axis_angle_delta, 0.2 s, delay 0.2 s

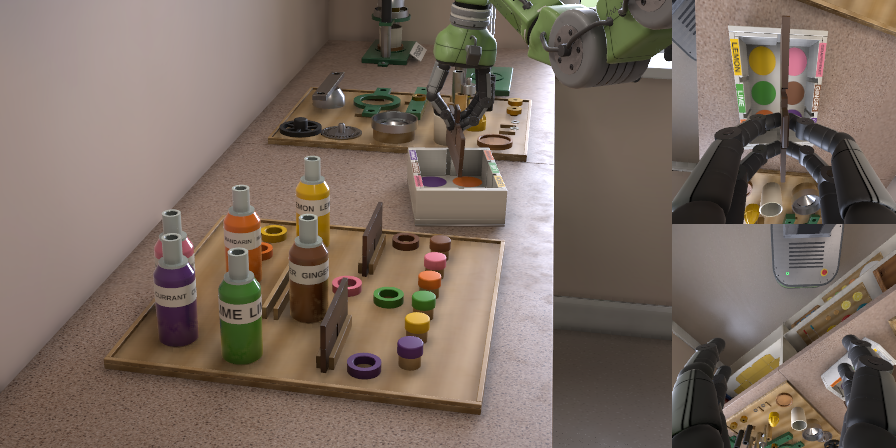R 356 -157 219, 0 0 -100, 0 100 0, 126, tips 18 -74 147, 18 74 147, -18 74 147, -18 -74 147. L 552 64 127, 6 7 -100, 66 75 9, 0, tips 19 6 144, 18 -8 145, -18 -8 145, -18 7 144. Base. Camera -437 1155 591, 70 -60 -40, -65 -76 0

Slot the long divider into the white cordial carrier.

right position: 0.0 0.0 0.0; rotation: -0.50 -0.87 0.01 0.1
left position: -0.5 0.5 -1.0; rotation: -1.00 -0.06 0.00 2.7; thumb: 0.0 -3.7 -2.9; index: 0.0 5.2 -5.3; middle: 0.0 5.1 -5.3; ring: 0.0 -5.0 -5.2
base: 0.0 0.0 0.0
